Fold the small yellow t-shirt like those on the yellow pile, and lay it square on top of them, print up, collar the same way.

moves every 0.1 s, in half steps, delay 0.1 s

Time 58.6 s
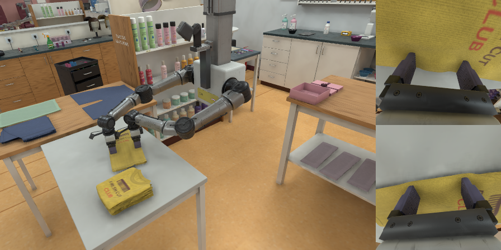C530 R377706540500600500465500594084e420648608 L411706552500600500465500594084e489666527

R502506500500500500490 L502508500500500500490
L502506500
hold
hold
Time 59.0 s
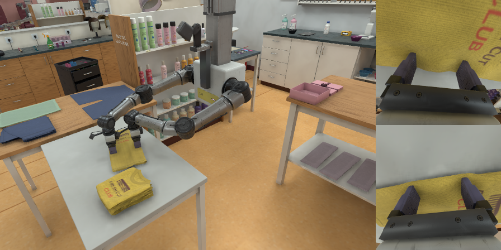C530 R377706540499600500465500594084e421648608 L411706552499600500465500594078e489666527

L502508500500500498497
R502506500500500500497
L502506500
R502508502
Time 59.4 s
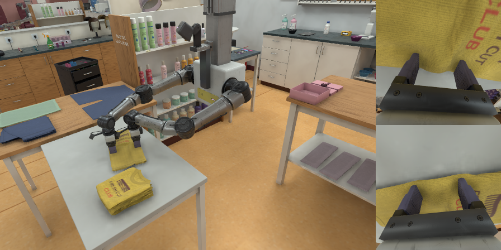C530 R377706539499600500465500594073e421648608 L410706552500600500465500594072e488666528

R502506502500500500490 L504506501500498500490
hold
R503506503500500500497 L504508501500500500500
hold
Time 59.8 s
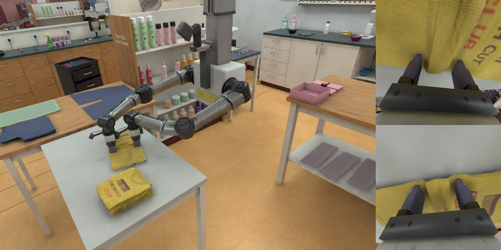C530 R377706539499600500465500594062e421648608 L411706552500600500464500593062e489666527

R502508502500500498490 L502508500500500500490
hold
R504506501500500500497 L504506501500500498497
hold
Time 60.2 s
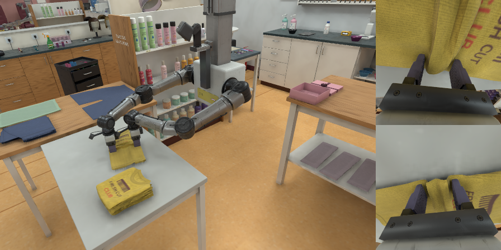C530 R377706539500600500465500594050e421648608 L410706552499600500465500594051e489666527

R503506503500500500490 L504508501500500500490
hold
R502508500500500500497 L504508499500500500497
hold
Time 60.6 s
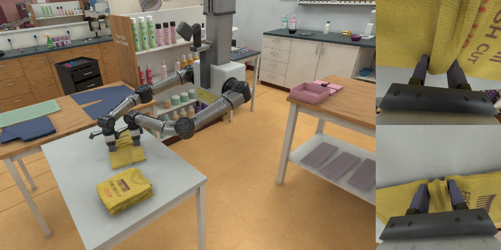C530 R377706539499600500465500594039e421648608 L410706552499600500465500594040e489666527

R503506503500500500490 L504510501500500498490
hold
R502508502500500500497 L504508501500500498497
hold
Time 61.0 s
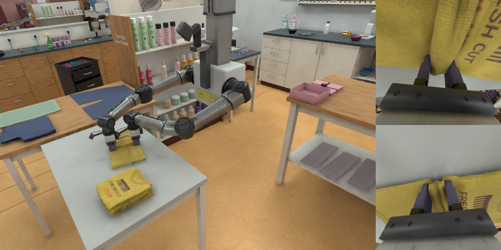C530 R377706539499600500465500594028e420648608 L410706552500600500465500594029e489666527

R504508501500500500490 L504510501500500500490
L504508501500500500490
R503506503500500500497 L504508501500500500496
hold
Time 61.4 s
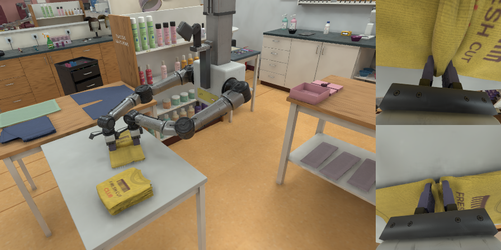C530 R377706539499600500465500594017e421648608 L410706552499600500465500594017e489666527

R502508502500500498491 L504510501500500498492
R502508502500500498491 L504510501500500498492
R503506503500500500495 L504510501500500498495
R503506505500500500495 L503510503500500500495
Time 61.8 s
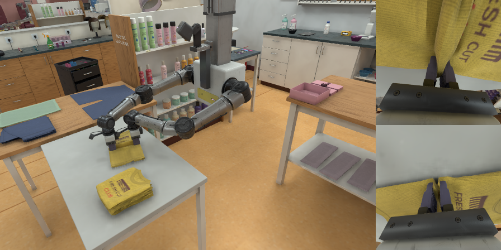C530 R377706539500600500465500594009e421648608 L410706552500600500465500594011e489666527

R501508504500500500495 L503508503500500500495
R502508502500500500495
R502508502500500500495 L504510501
hold
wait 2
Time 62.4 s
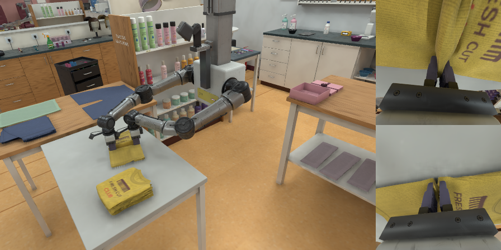C530 R377706539500600499465500594009e421648608 L410706552499600499465500594009e489666527

R503506503
hold
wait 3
R502506502
R502496502e500492498 L504500501e502494502
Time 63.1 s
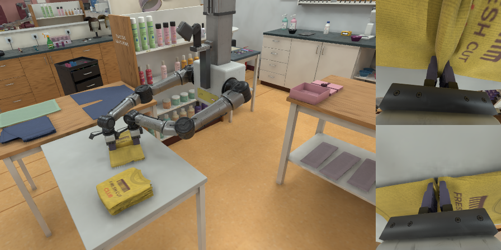C530 R377706539500600499465500594009e420648608 L410706552499600499465500594009e489666527

R502482502e500476500 L504484501e502478502
R502462502e500460502 L502466502e500462500
R500446500e497452503 L500448500e498454498
R498444500e498452502 L498446500e498452498
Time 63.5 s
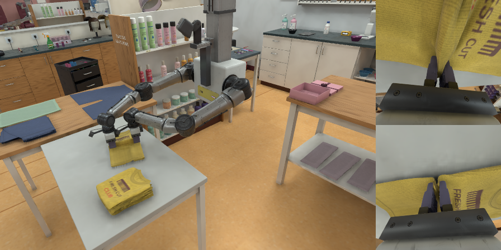C530 R378701540500600500465500594009e420643608 L411701552500600500465500594009e489662528

R498454500e500456500 L500452500e500456500
R502460500e500458498 L502458500e500458502
R502456500e500456500 L502456500e500456500
R500456500e500456500 L500458500e500456500
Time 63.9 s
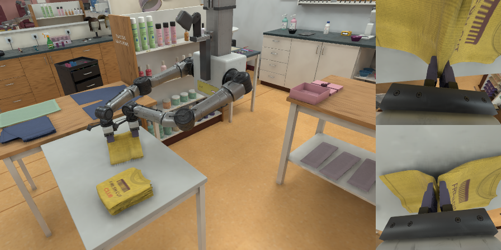C530 R378691540500600500465500594009e420634609 L411691552500600500465500594009e489653527

R498464500e502460498 L498464500e500458500
R500478500e503472495 L500478500e502470502
hold
L502502500
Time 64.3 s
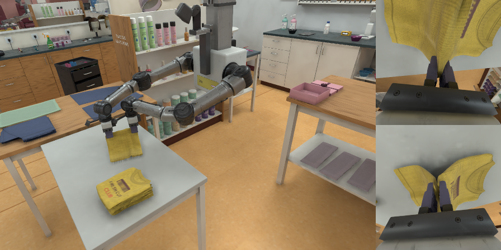C530 R377684540500600500465500594009e421626608 L411684552500600500465500594009e489645528

hold
hold
hold
hold
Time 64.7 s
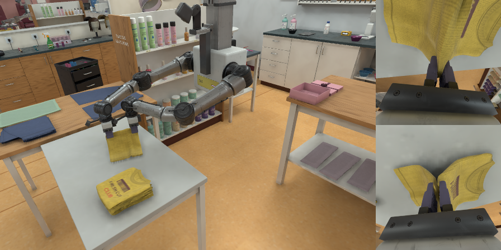C530 R377684540500600500465500594009e421626608 L411685552500600500465500594009e489645528

R500484500 L502484500
R502468500 L502468500
R502458500 L500458500
R502460500 L500460500
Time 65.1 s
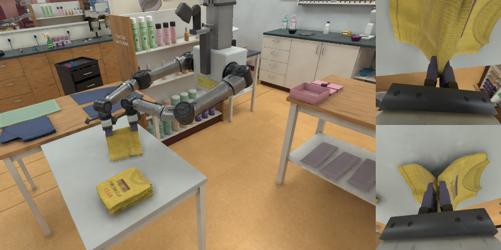C530 R378679540500600500465500594009e419623610 L411679552500600500465500594009e488643527

R502462500 L502460500
R502462500 L504460501
R502462500 L502460500
R502460500 L502460500
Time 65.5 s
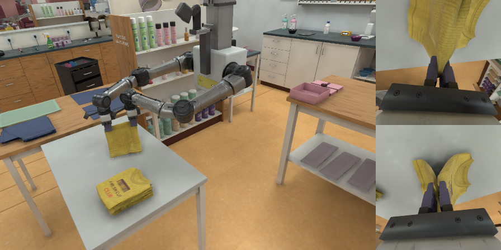C530 R378672540500600500465500594009e418620611 L412672553500600500465500594009e488640526

R502460500 L502460500
R504460501 L502460500502500498500e496470489
R503460503 L502460500e495460485
R502460500 L502460500e497464487
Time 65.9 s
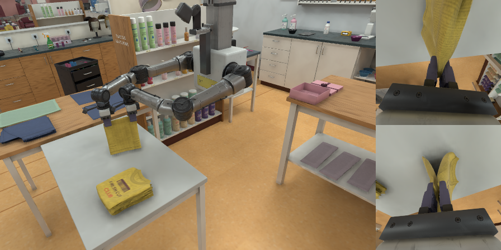C530 R379664540500600500465500594009e417616613 L412664553500600500465500594009e487636525

R502462500 L502460502e496466491
R502462500 L502462502e496462491
R502460500 L502460500e498462489
R502460498502500500500 L502460498e498462489
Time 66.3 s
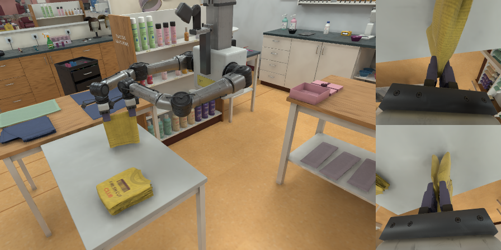C530 R379656540500600500465500594009e416612613 L412656553500600501465499594009e486628522

R502460500e502472498 L502460498e498460491
R504464501 L502462500e499466494
R502476502 L502476500
L500490502
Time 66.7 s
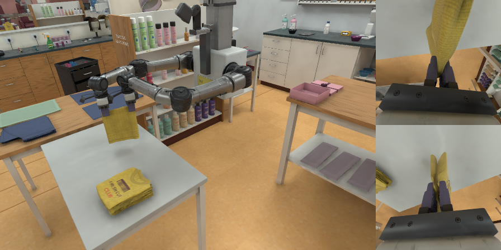C530 R380648540499600500465499594009e416607613 L413648553500600501465499594009e486620520

hold
R500500498
hold
hold
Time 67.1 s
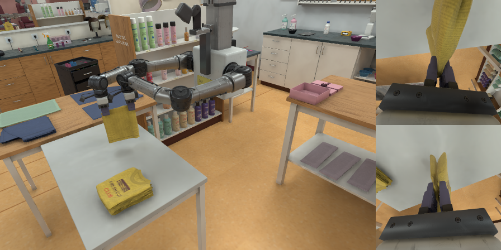C530 R380648540500600500465499594009e416607613 L413648553500600501465499594009e486619520

hold
hold
hold
hold
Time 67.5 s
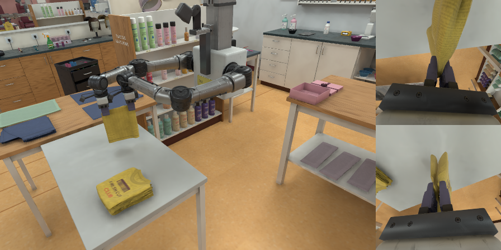C530 R380648540500600500465499594009e416607613 L413648553500600501465499594009e486619520

hold
hold
hold
hold
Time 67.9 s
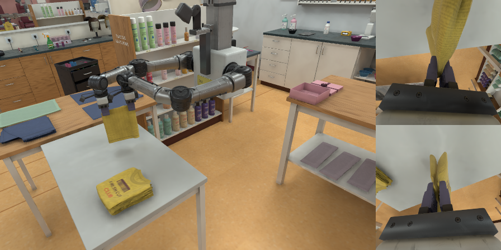C530 R380648540500600500465499594009e416607613 L413648553500600501465499594009e486619520

hold
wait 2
B500500503
B500500515
B500500533
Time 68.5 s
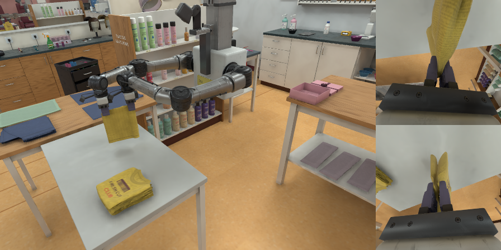C530 R380648540500600500464499593009e416607613 L413648552500600501464499593009e486619520

B500500550
L503500495 B500500560
B500500563
L500500500500498500500 B500500558
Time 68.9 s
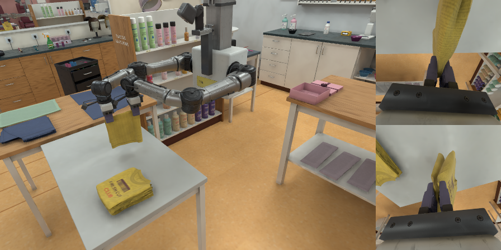C530 R396648513500600500449499586009e419607591 L426648531500600501449499586009e503620512

L499500502 B500500545
B500500527
L498500504
hold
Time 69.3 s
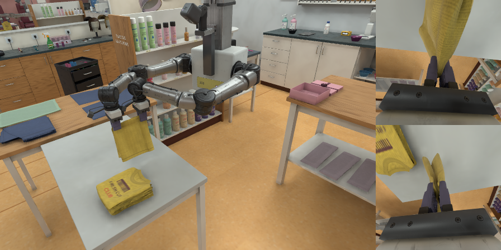C530 R406648500499600500442499581009e422607581 L435648521500600501441499581009e513620509

hold
hold
R501500498500498500500
hold
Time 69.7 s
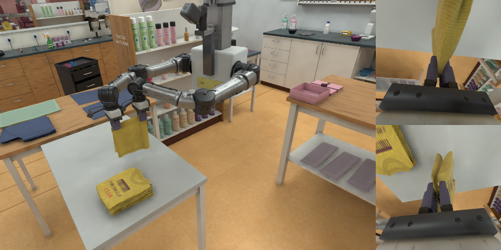C530 R405648501499600500442500581009e422607581 L434648522500600501441500581009e513620509

hold
hold
hold
R512500506500510500500 L519500494500510500500e516494481
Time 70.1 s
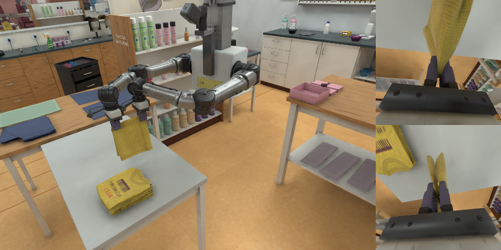C530 R405648501499600500442499581009e422607581 L434648522500600501441499581009e513620509

R522500514500520500500 L535500489500520500500e534490466
R530500516500524500500 L547500484500524500500e542492459
R532500517501524498500 L546500485500524500500e543490461
R532500517501524498500 L545500487500526500500e542484463
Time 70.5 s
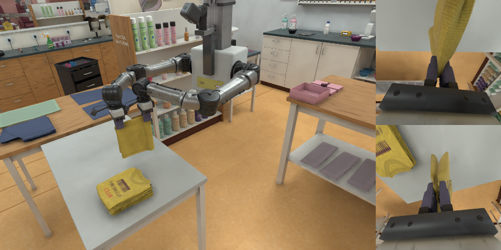C530 R411648504499600500455499589009e418607585 L442648519500600500455500589009e521618502

R530500516500524500500 L543498486500526500500e537484467
R533502515500524500500 L544500485501526498500e538494470
R535500516500526500500 L543500486501524498500
R536498514499526497500 L543500486500524500500
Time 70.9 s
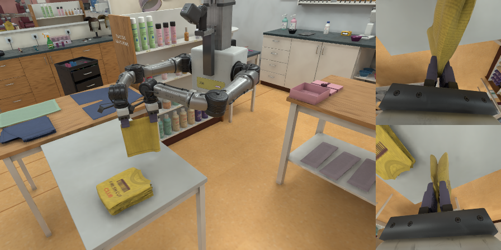C530 R416648507499600500469499595009e416607588 L450648517500600500470500595009e527616497

R534498513499526497500 L541500485500526500500
R534502513500526500500 L541500483500526500500
R537502515502526501500 L540500485500526500500
R538500513500526500500 L541500485500526500500
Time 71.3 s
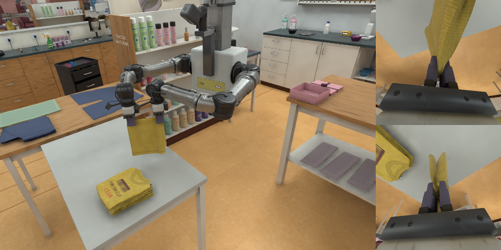C530 R424648510499600500487500599009e414608590 L459648514500600500487500599009e535617491

R538500513501526498500e495494509 L541500485500526500500
R538500513501524498500 L540500485498526499500e539488482
R538500513500524500500 L538500484498526499500e541474481
R538500513500526500500 L538500484501524498500e541480483
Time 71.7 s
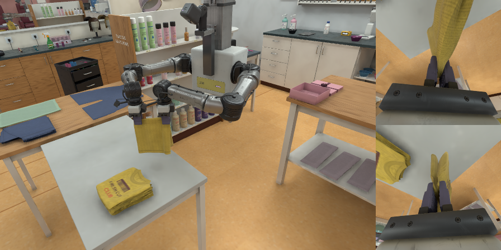C530 R432648513500600500505500600009e413607592 L467648510500600500506501600009e543617487

R540502514500526500500 L540502485501524498500e540494485
R543498513500524500500 L539500486500524500500e539500486
R543502513500524500500 L538502484500526500500e540502487
R544500511501526498500e503506495 L538502484500526500500e540500487
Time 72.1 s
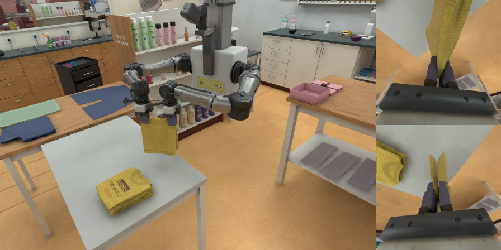C530 R440648515500600500522500598009e412607592 L475648507500600500523500597009e551614484

R545502510501526498500 L538502484500524500500
R546504511500524500500 L538504484500524500500
R549500510500524500500 L537498485500524500500
R547502509500524500500 L535502484501526498500
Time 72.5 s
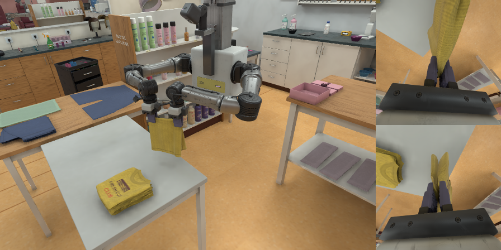C530 R451648518500600500541500591009e414608591 L484649504500600500541500591009e562615481

R549502510500526500500 L535502484501524498500
R550502508500526500500 L536504483500524500500
R552504509501524498500 L536504483500524500500
R553504507501524498500 L533504484500524500500
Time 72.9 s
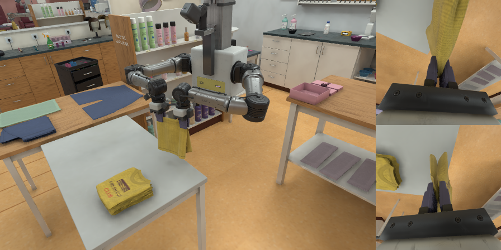C530 R461649520500600500556500583009e416608588 L491649500500600500557500582009e569615480

R553504507500524500500 L533502484500524500500
R553504507500526500500 L533502484500526500500
R554504508500526500500 L533504484500526500500
R556504509500524500500 L533504484500524500500
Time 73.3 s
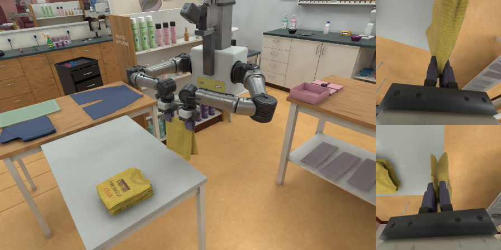C530 R471650521500600500568500573009e418609584 L497650497500600500569500573009e575616479

R553502507500522500500e520492479 L531504484500522500500
R534502504501516498500 L519502490500514500500
L507500495500506500500
hold
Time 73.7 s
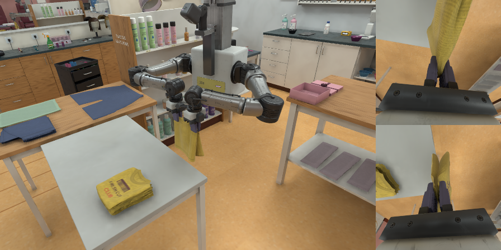C530 R480650522500600500577500564008e422608580 L502650494500600500577500564009e582616479

hold
hold
hold
hold
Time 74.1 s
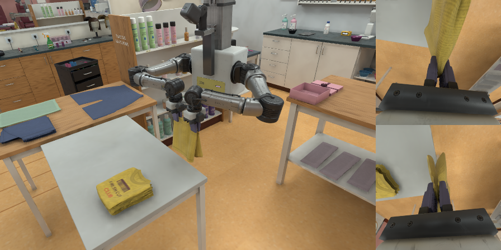C530 R480650522501600500577500564008e422608580 L502650494500600500577500564009e582616479

hold
hold
hold
hold
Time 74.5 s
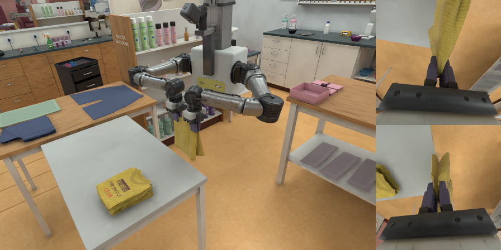C530 R480650522501600500577500564008e422608580 L502650494500600500577500564009e582616479

hold
hold
hold
hold
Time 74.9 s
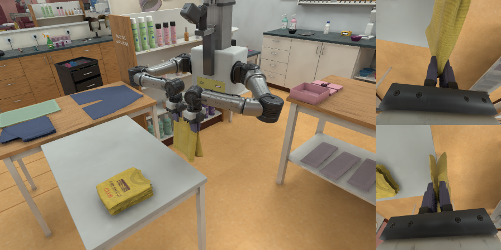C530 R480650522501600500577500564008e422608580 L502650494500600500577500564009e582616479

hold
hold
hold
hold
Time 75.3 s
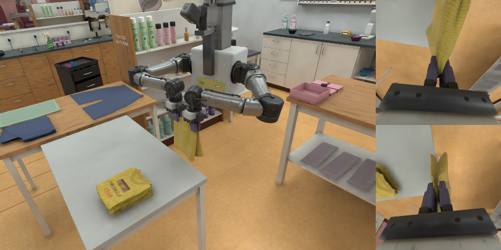C530 R480650522501600500577500564008e422608580 L502650494500600500577500564009e582616479

hold
hold
hold
hold
